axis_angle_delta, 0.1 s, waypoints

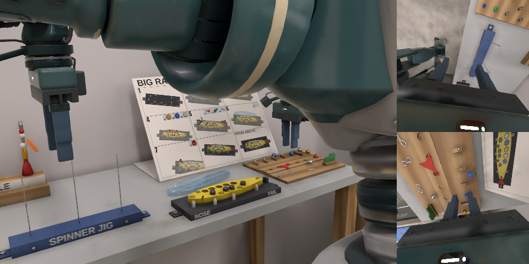R 504 -365 54, -1 0 -100, 100 0 -1, 23. L 323 316 201, 0 0 -100, 100 0 0, 63. Base. Camera -233 405 341, 83 -50 -23, -52 -85 -3

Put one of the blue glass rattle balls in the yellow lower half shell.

right position: 0.6 -1.4 -1.2; rotation: -0.17 -0.85 0.49 0.9
left position: 0.1 -0.1 0.0; rotation: -0.32 0.74 0.59 0.5
base: 0.0 0.0 0.0
